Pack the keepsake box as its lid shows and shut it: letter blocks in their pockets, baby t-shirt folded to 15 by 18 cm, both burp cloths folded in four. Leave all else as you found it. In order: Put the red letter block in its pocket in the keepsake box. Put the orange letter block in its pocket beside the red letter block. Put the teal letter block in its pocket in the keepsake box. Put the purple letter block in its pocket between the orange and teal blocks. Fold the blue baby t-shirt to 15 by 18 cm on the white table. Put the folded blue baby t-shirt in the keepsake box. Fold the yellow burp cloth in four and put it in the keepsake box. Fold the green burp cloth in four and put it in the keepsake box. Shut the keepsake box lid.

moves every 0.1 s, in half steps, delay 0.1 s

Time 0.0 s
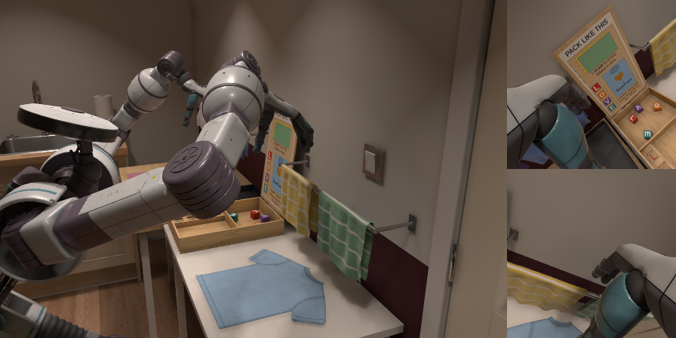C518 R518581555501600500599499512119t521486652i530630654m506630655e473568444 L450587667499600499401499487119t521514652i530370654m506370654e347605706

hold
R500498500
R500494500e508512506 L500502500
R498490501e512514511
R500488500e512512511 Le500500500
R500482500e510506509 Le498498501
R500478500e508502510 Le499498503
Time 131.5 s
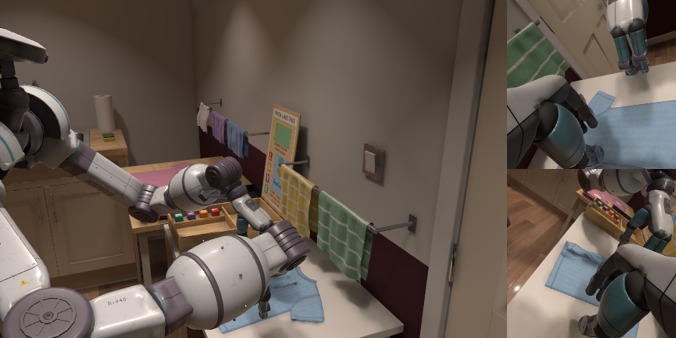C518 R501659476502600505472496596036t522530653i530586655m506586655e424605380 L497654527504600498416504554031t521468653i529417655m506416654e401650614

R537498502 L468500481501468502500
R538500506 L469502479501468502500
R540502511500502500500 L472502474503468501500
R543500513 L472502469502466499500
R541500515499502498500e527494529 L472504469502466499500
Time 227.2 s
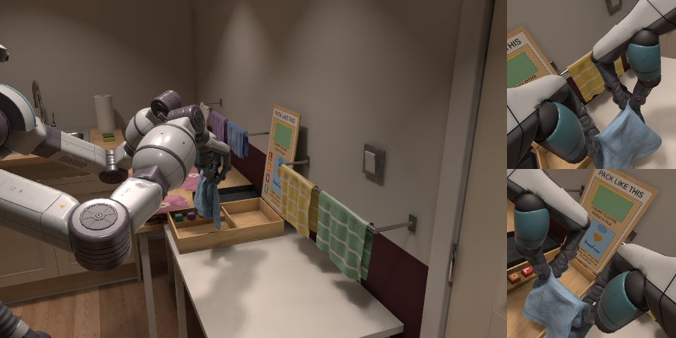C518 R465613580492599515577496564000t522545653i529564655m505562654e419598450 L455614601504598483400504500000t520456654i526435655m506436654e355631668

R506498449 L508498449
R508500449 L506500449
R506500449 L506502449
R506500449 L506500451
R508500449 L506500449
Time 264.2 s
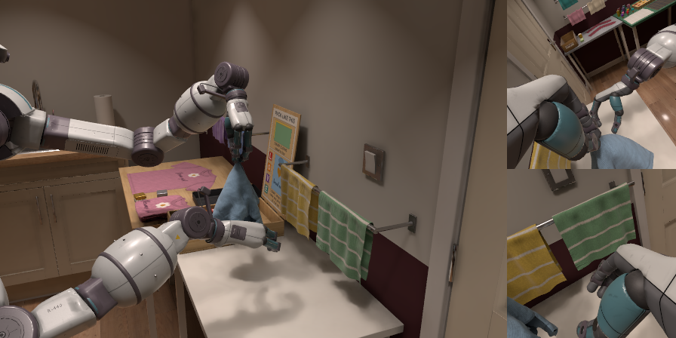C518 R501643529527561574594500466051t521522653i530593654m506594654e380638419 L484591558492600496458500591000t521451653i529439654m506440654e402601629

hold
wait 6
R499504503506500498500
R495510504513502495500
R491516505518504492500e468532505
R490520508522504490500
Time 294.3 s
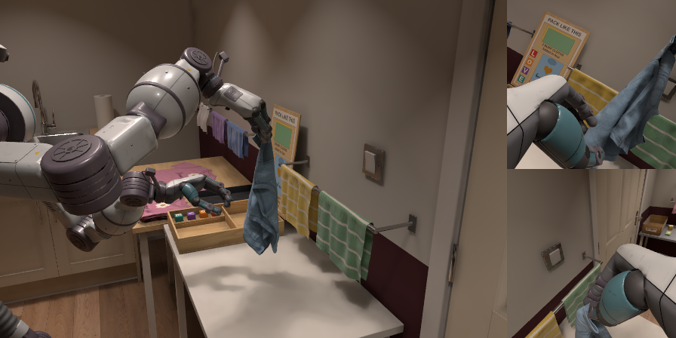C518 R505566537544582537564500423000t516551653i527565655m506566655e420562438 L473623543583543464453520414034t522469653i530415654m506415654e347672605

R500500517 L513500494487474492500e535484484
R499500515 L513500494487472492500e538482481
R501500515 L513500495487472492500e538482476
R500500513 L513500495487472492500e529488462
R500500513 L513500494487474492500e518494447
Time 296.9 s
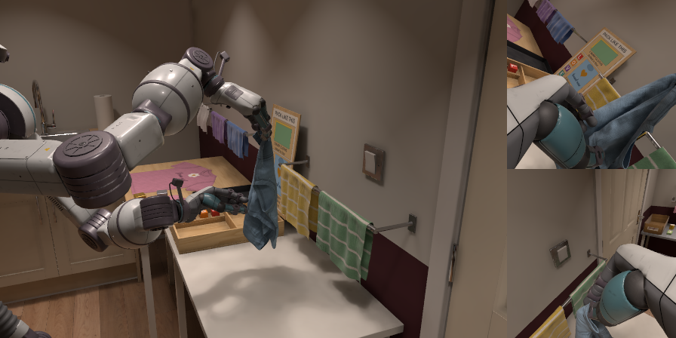C518 R505566544544582537564500423000t516551653i527565655m506566655e422562444 L488623543597524500500500400034t522469653i530415654m506415654e365663588

L523506500e513490500
L521504499e509492497
L517504500
L513502502
L511502500
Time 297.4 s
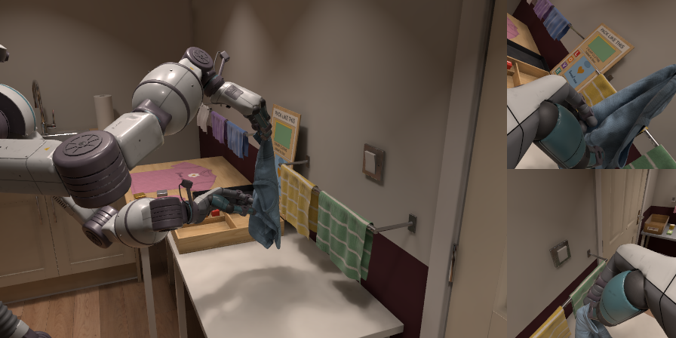C518 R505566544544582537564500423000t516551653i527565655m506566655e422561444 L494625543597524500500500400034t522469653i530415654m506415654e369660588

hold
hold
hold
hold
hold
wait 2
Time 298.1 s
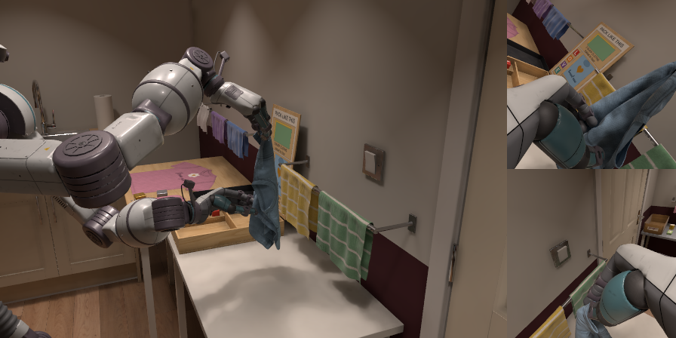C518 R505566544544582537564500423000t516551653i527565655m506566655e422561444 L495625543597524500500500400034t522469653i530415654m506415654e369660588

hold
hold
L502500499500494500500e512492498
L504500499500486500500e525482491
L508498497500480500500e536470488
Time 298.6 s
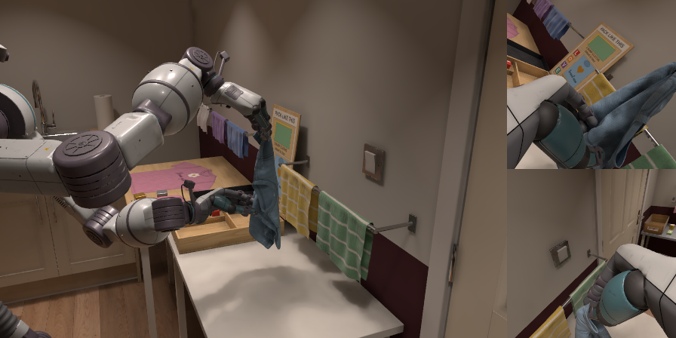C518 R505566544544582537564500423000t516551653i527565655m506566655e422562444 L495625543597524500500500400034t522469653i530415654m506415654e370659588

L508500497500476500500e543462483
L508498497500474500500e547456482
L508500497501474502500e545454478
L508498499501476502500e538458476
L508498497498480501500e530466477
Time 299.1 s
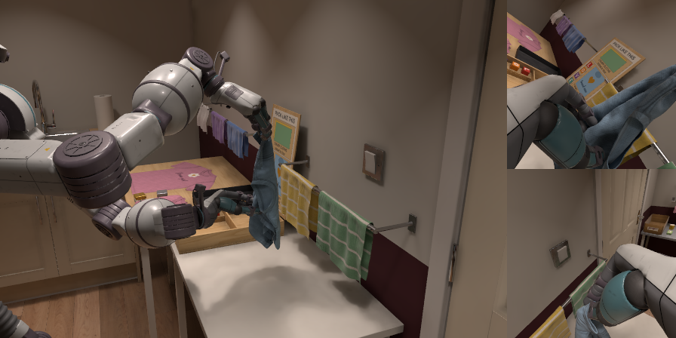C518 R505566544544582537564500423000t516551653i527565655m506566655e422562444 L496625543595524522522500402034t522469653i530415654m506415654e381649584

L505500496498486501500e524474483
L504500499500490500500
L501500502501494502500e509486497
hold
hold
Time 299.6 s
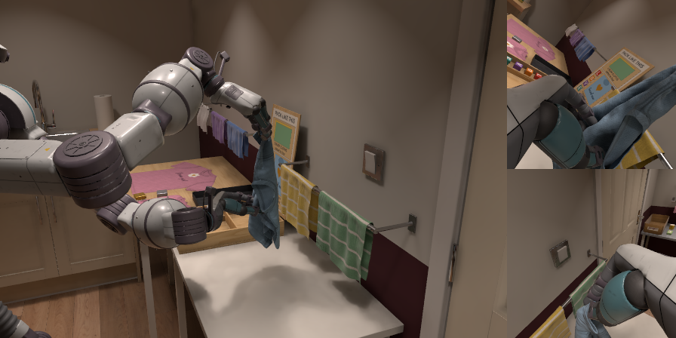C518 R505566544544582537564500423000t516551653i527565655m506566655e422562444 L498625543591524533534500406034t522469653i530415654m506415654e387643580

hold
hold
hold
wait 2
Lt500498500m500501500e505496507
L499500503t500495500i500504500m500504500
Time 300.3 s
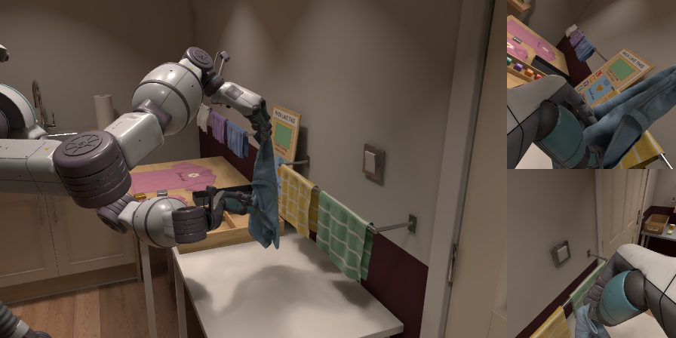C518 R505566544544582537564500423000t516551653i527565655m506566655e422561444 L497625543591524533534500406034t522469653i530415654m506415654e387643580

L499500504t500494500m500505500e510490516
L499500504t500495500i500505500m500505500e511486519
L499498504t500495500i500505500m500505500e510488518
L499500504t500496500i500505500m500505500e506494513
L499500504t499496500i500505500m500505500e503498508
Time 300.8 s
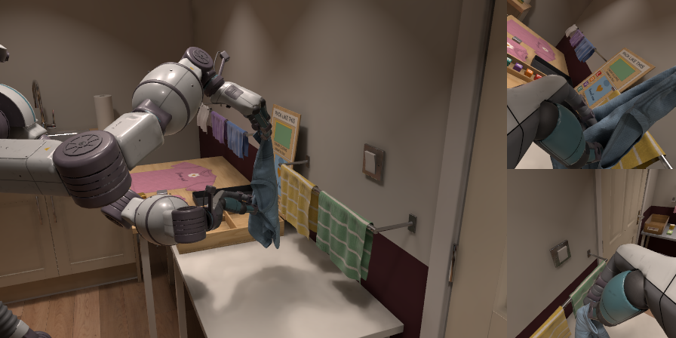C518 R505566544544582537564500423000t516551653i527565655m506566655e422562444 L497625544591524533534500406023t522463653i530419655m506420654e389640584

L499498503t499495500i500505500m500505500
L499498503t500495500i500505500m500505500
L497500503t500495500i500505500m500505500
L499500504t500495500i500505500m500505500
L499502504t500495500i500505500m500505500
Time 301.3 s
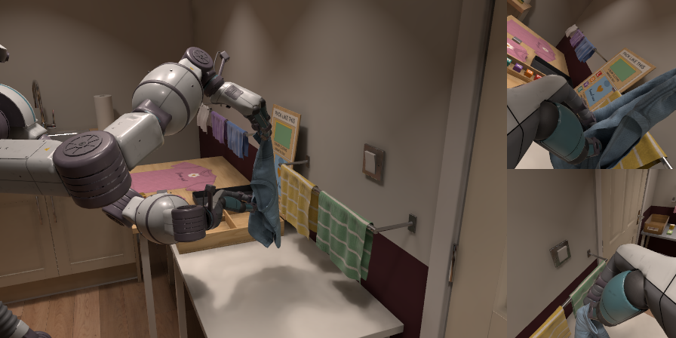C518 R505566544544582537564500423000t516551653i527565655m506566655e422562444 L497625545591524533534500406008t521456653i529427655m506428655e389640585

Lt500495500i500506500m500505500
Lt500494500i500506500m500506500
Lt500493499i500508499m500506499
Lt500491498i500507498m500503499
Lt502479493i499515495m501506497
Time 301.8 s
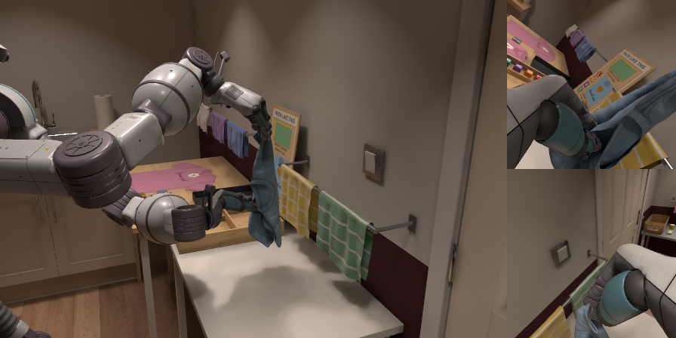C518 R505566544544582537564500423000t516551653i527565655m506566655e422562444 L497625546591524533534500406000t521453655i530432656m506435656e389640586

Lt503468488i499520492m501510495
Lt504464485i499522490m501511494
hold
hold
hold
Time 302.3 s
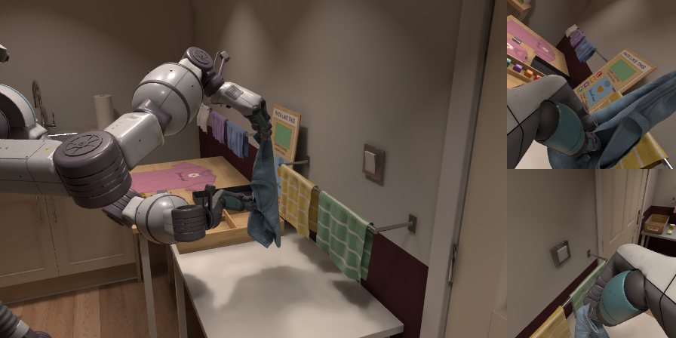C518 R505566544544582537564500423000t516551653i527565655m506566655e422562444 L497625546591524533534500406000t521452655i530434656m506437655e389640586

hold
hold
hold
hold
hold
hold
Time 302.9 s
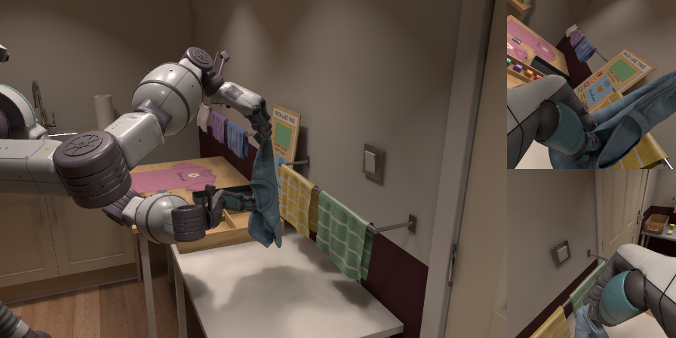C518 R505566544544582537564500423000t516551653i527565655m506566655e422562444 L497625546591524533534500406000t521452655i529433656m506437655e389640585

hold
hold
hold
hold
hold
hold
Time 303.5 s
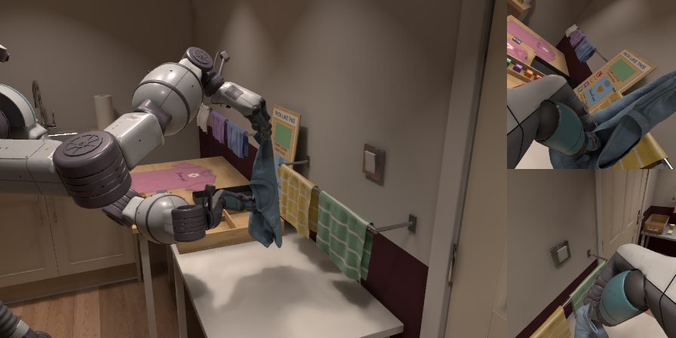C518 R505566544544582537564500423000t516551653i527565655m506566655e422562444 L497625546591524533534500406000t521452655i529433656m506437655e389640585

hold
R499500496498498501500 L494496502501506502500
R500500494497496499500 L486494503500512506500e486518520
R499498490496492499500 L479492505501518510500e480522533
R498500488496488499500 L474488505502522512500
R497498486496488499500 L473486507505522513500
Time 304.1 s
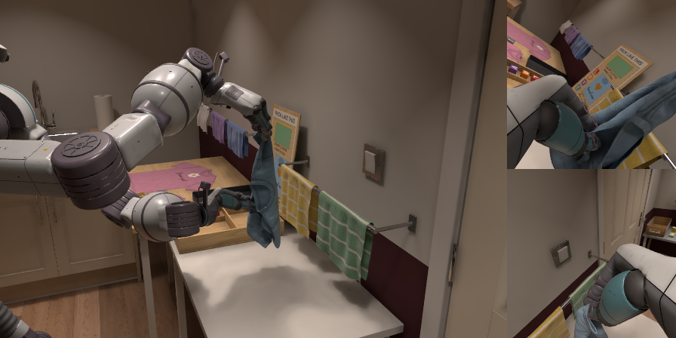C518 R505566543544582537566499425000t516551653i527565655m506566655e422561443 L495624546592528528529501404000t521452655i529433656m506437655e387643590

R497502486494488500500 L473490507505522513500
R499500485494488500500 L477488506503524514500
R500498487496488499500 L477488508503524514500
R499500485496488499500 L475488509502524512500e491502552
R498500482494488500500e489494474 L475486509502524512500
